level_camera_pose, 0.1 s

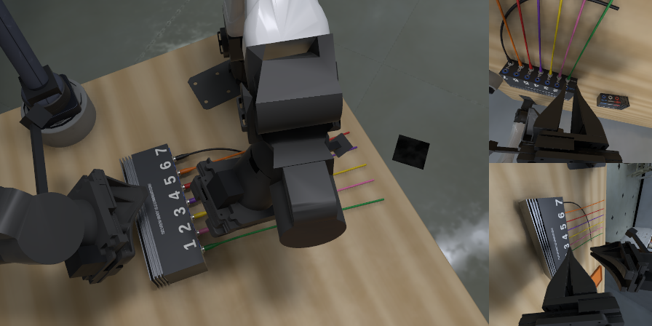R -151 538 228, 63 72 30, 65 -69 30, 0. L -20 568 204, -47 87 -16, 42 6 -91, 16. Camera 643, -4 90 44, 100 4 0
R462634307563572530565431530000 L495642301453587484542506409016

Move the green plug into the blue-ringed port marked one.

L494643300451586485537504407016
